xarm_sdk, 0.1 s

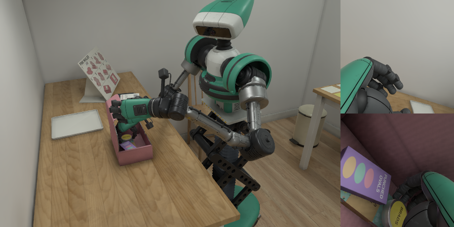R 514 -44 880, -1 -35 -94, 100 -1 -1, 50, tips 15 13 124, 21 77 125, 4 79 126, -13 71 122, -27 73 109. L 557 244 1212, 15 -95 -26, -99 -16 -1, 32, tips 15 -23 124, 21 -70 125, 4 -70 125, -13 -70 121, -27 -73 109. Base. Camera 685 1074 1605, -30 -83 -47, -94 35 -2
right.set_servo_cartesian([514.1, -44.2, 880.0, -179.6, 20.5, 89.7])
right.set_gripper_position(443)
right.move_thumb(15.1, 12.8, 124.4)
right.move_index(20.9, 76.9, 125.3)
right.move_middle(3.8, 78.8, 125.6)
right.move_ring(-12.7, 71.4, 121.5)
right.move_little(-27.4, 73.3, 109.1)
left.set_servo_cartesian([557.1, 243.6, 1212.0, -178.2, -75.0, -82.6])
left.set_gripper_position(286)
left.move_thumb(15.3, -23.0, 124.4)
left.move_index(21.2, -70.5, 125.2)
left.move_middle(4.4, -70.1, 125.2)
left.move_ring(-13.0, -70.1, 121.2)
left.move_little(-27.0, -72.5, 109.3)
base.move(0.0, 0.0, 0.0)

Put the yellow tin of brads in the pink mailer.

right.set_servo_cartesian([513.8, -45.1, 878.9, -179.4, 20.5, 89.7])
right.set_gripper_position(477)
right.move_thumb(14.9, 11.4, 124.4)
right.move_index(20.9, 79.9, 125.3)
right.move_middle(3.8, 80.8, 125.6)
right.move_ring(-12.7, 75.4, 121.6)
right.move_little(-27.4, 77.3, 109.1)
left.set_servo_cartesian([557.2, 243.4, 1212.2, -178.1, -75.0, -82.7])
left.move_thumb(15.5, -22.9, 124.3)
left.move_index(21.2, -70.0, 125.1)
left.move_middle(4.5, -70.1, 125.2)
left.move_ring(-13.0, -69.7, 121.1)
left.move_little(-27.0, -72.7, 109.3)
base.move(-0.2, 0.0, 0.0)
